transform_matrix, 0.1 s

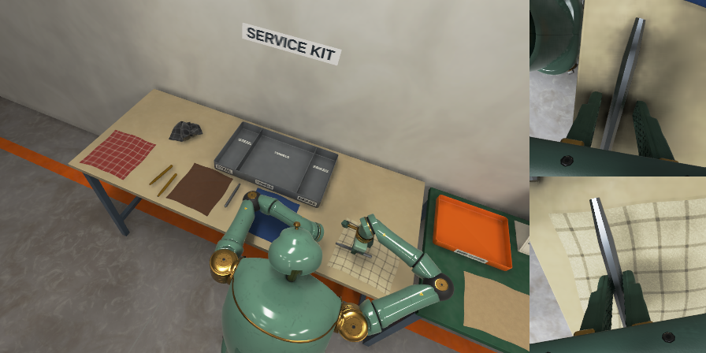R 462 -215 85, -1 0 -100, 100 1 -1, 13. L 388 -17 18, 1 0 -100, 100 -5 1, 36. Base. Camera -243 2 1287, 59 19 -78, 38 -92 7
right matrix: -0.007 1.000 -0.010 0.462 1.000 0.007 -0.001 -0.215 -0.001 -0.010 -1.000 0.085; gripper: 0.013
left matrix: 0.045 0.999 0.010 0.388 0.999 -0.045 0.003 -0.017 0.004 0.010 -1.000 0.018; gripper: 0.036
base: 0.000 0.000 0.000

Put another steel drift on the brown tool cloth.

right matrix: -0.006 1.000 -0.010 0.462 1.000 0.006 -0.001 -0.215 -0.001 -0.010 -1.000 0.085; gripper: 0.000
left matrix: 0.041 0.999 0.009 0.387 0.999 -0.041 0.005 -0.018 0.006 0.008 -1.000 0.016
